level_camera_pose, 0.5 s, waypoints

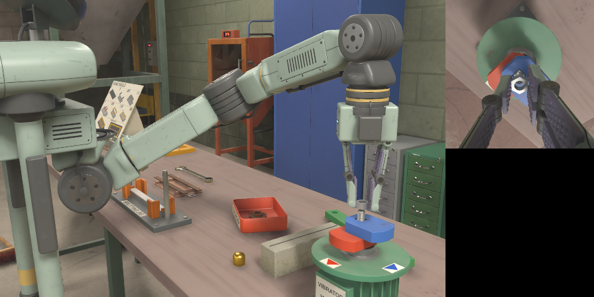R 218 247 693, 0 100 0, 99 0 -16, 18. Base. Camera 469, -1 23 97, 100 2 0
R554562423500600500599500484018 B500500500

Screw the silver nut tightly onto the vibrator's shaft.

R554563423500600500599500484000
